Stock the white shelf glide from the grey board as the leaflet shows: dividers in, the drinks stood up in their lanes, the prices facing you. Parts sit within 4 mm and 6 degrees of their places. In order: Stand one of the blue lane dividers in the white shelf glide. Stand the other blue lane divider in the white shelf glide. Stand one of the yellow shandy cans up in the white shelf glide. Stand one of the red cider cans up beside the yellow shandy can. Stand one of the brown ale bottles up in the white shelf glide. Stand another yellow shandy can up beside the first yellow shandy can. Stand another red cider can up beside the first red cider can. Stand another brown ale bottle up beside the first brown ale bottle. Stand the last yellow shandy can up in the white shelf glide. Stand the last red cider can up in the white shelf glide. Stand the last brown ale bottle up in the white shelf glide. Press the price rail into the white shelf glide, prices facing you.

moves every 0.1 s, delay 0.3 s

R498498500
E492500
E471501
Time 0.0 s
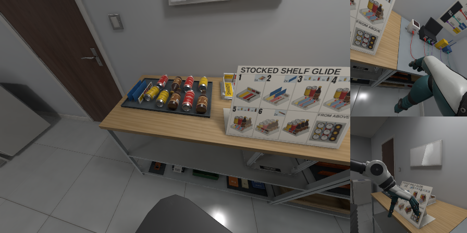C546 R662570265500600500557500582096t515488623i521606624m504606625r487607622l472604602e595504187 E534540

E441503
E408504
E380506
E360506
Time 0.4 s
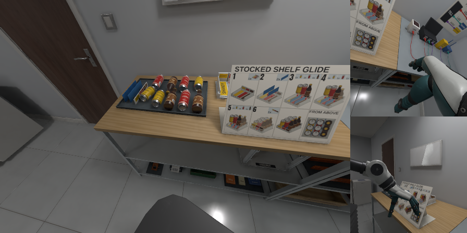C546 R660570276500600500551500586096t515488623i521606624m504606625r487607622l472604602e598503194 E531540

E349507
E349507
R499498498 E360507
E382505
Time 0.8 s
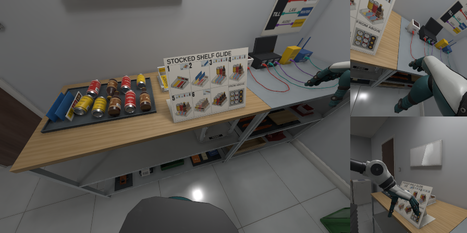C549 R608569359500600500495500600096t515488623i521606624m504606625r487607622l472604602e603503256 E497541

E410504
E446502
hold
hold
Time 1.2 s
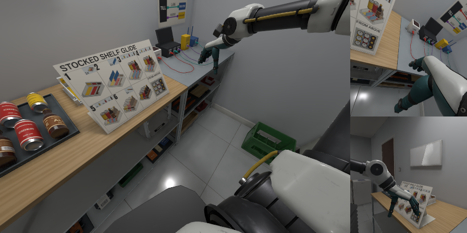C549 R535569396500600500447500585096t515488623i521606624m504606625r487607622l472604602e580503303 E468543

hold
hold
hold
hold
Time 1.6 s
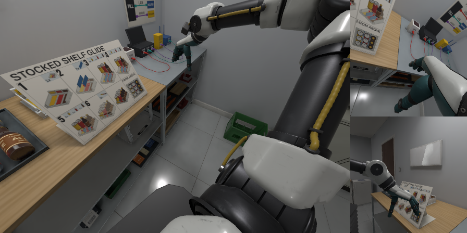C549 R513569399500600500436500577096t515488623i521606624m504606625r487607622l472604602e570503313 E460543

hold
Rr500499500
Ri501500500m501500500r500482501l500495503
Ri502500500r501452490l503467506
Ri502500500m502500500r502438461l507440489
Rr502458450l507444460
Rr501484463l502472455
Rr501498482l500497472
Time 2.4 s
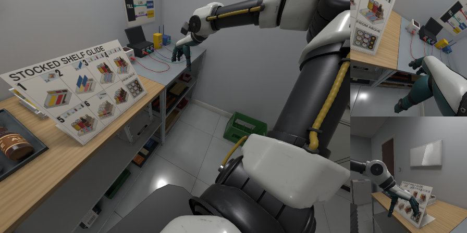C549 R513569399500600500436500577096t515488623i523605624m505606625r488569617l474581609e570503314 E460543

hold
Rr500500495l501500496
R500492498e501496500
R501483497501500500500e500486499
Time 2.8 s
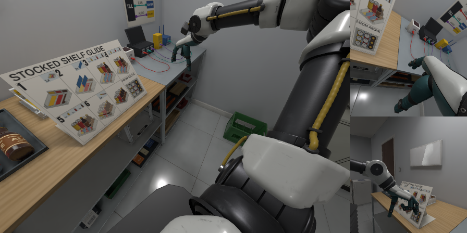C549 R513569399500600500436500577096t515488623i523606624m506606625r490540571l478539564e570503314 E460543

R501475497e497476498
R500476498e494474500
R499482499e492478501
Re495488502
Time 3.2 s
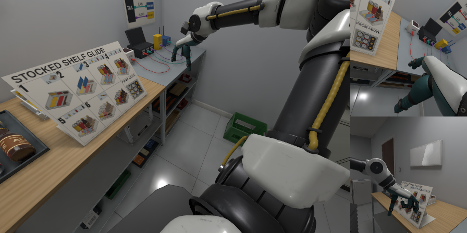C549 R512568400500600500436500577096t515488623i523606624m506606625r490540566l479539560e569502313 E460543

R499498500499500500500
R500500499
hold
hold
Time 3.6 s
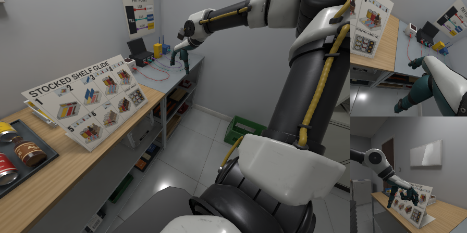C547 R509570404500600501436499577096t515488623i523606624m506606625r490540566l479539560e563502317 E460543

hold
hold
R499498499501500500500
R499497502502500500500
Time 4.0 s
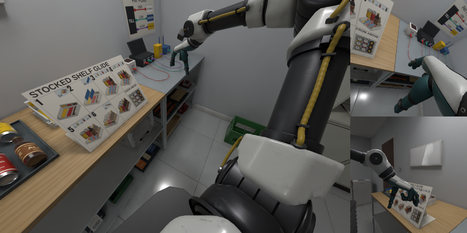C547 R509571403500600500436500577096t515488623i523606624m506606625r490540566l479539560e563502317 E460543

R498495505504500501500
R497493508506499502500
R496492510508499502500
R495491513510499503500
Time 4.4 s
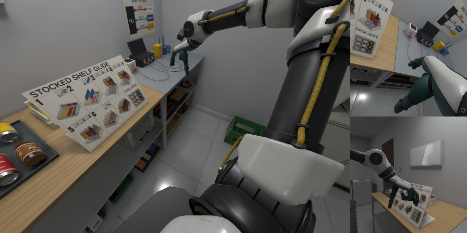C547 R509570404500600501436499577096t515488623i523606624m506606625r490540566l479539560e563502317 E460543

R493489515511498504500
R491486517513497505500
R489483518515496505500
R487481516516495506500
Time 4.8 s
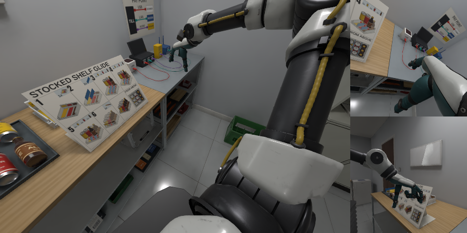C547 R507568410497599512435489576096t515488623i523606624m506606625r490540566l479539560e563503318 E460543

R485478515517493507500
R482476512517491507500
R480474509518490508500e501507505
R477473504518488509500
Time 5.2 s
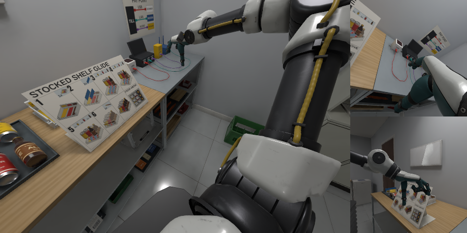C547 R502562418489594531433470568096t515488623i523606624m506606625r490540566l479539560e563504319 E460543

R475473498517485509500
R473472492517483509500
R474473485516481508500
R476475481513481505500
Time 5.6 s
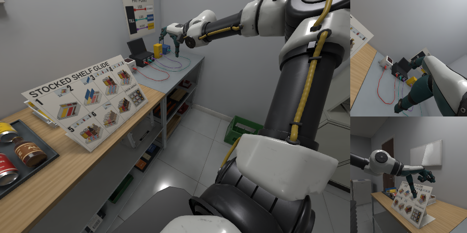C547 R494551424473582550429448547096t515488623i523606624m506606625r490540566l479539560e563506320 E460543

R481479480509483502500
R486483482506485499500
R490487484504488496500
R494491486502490493500
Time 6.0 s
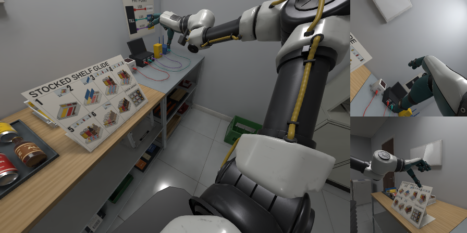C547 R482539420452566557426434515096t515488623i523606624m506606625r490540566l479539560e564508322 E460543

R497494487501492491500
R500498488500494490500
R502501490499495489500
R504504491498496488500
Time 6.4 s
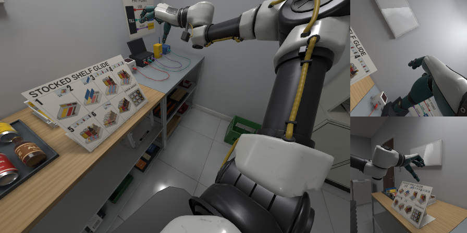C547 R477534413445566552422438497096t515488623i523606624m506606625r490540566l479539560e563508323 E460543

R506507493498498487500
R509508494498500487500
R511509495498501487500
R513510497497502487500
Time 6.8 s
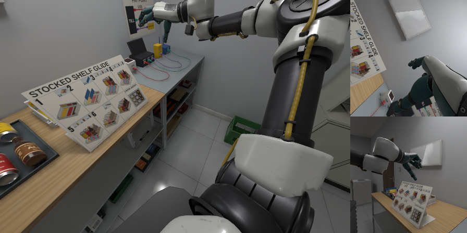C547 R478536410453575547413451491096t515488623i523606624m506606625r490540566l479539560e562508323 E460543

R514510498497503487500
R515510500498504488500
R515509501498504488500
R516508501498505489500
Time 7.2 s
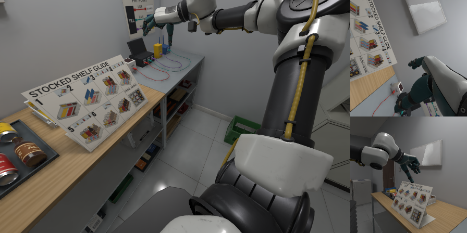C547 R483541408469584545405468494096t515488623i523606624m506606625r490540566l479539560e562508323 E460543

R516507501498505490500
R515505501499505491500
R514504502499505492500
R512503501499504493500
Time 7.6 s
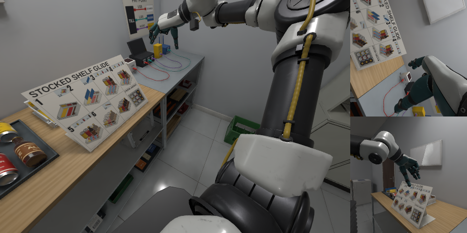C547 R492546409488589543401486502096t515488623i523606624m506606625r490540566l479539560e561507323 E460543

R510502501500504495500
R507501500500503496500
R505500499500502497500
R502499499
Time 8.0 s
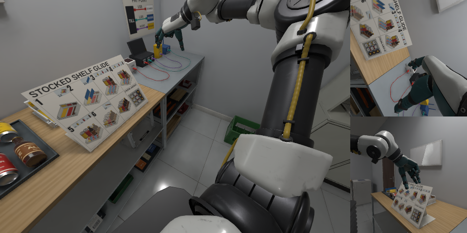C547 R498549411501591542400497508096t515488623i523606624m506606625r490540566l479539560e561507323 E460543

hold
R500498498
hold
hold
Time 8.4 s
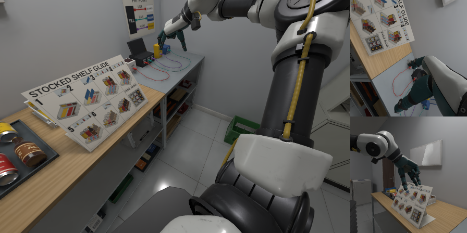C547 R500550411505591542401500511096t515488623i523606624m506606625r490540566l479539560e561507323 E460543

hold
hold
R500497497
R500496496
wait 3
B500501502
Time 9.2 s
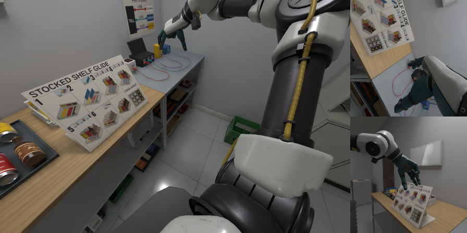C547 R500549411505591542401500511096t515488623i523606624m506606625r490540566l479539560e561507322 E460543

B501504507
B502508515
B504512524
B505516533
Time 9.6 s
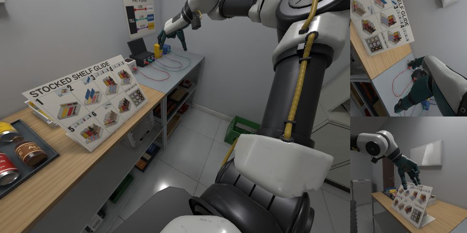C547 R500549411504591542401500511096t515488623i523606624m506606625r490540566l479539560e561507322 E460543

B506521541
B507525548
B507529555
B508532562
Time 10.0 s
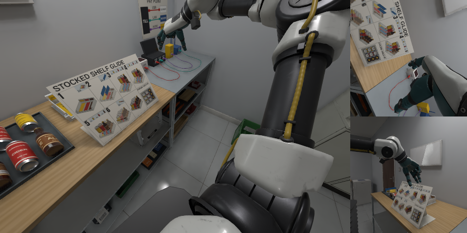C547 R499549410504591542401500511096t515488623i523606624m506606625r490540566l479539560e560507322 E460543

B508534567
R500498498 B509537573
B509539576
B510540579
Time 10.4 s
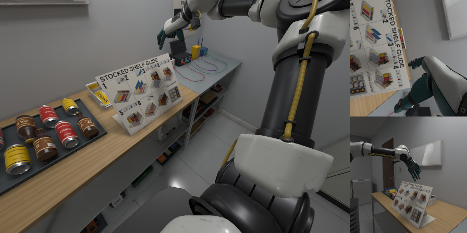C547 R499549410505591542401500511096t515488623i523606624m506606625r490540566l479539560e565507321 E460543

B510541580
B510542582
B510543583
B510543583
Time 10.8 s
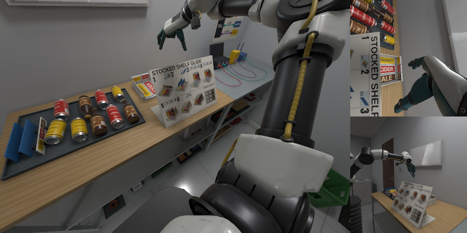C547 R499549410505591542401500511096t515488623i523606624m506606625r490540566l479539560e566507321 E460543

B509541580
B509540578
B509538574
B509537571
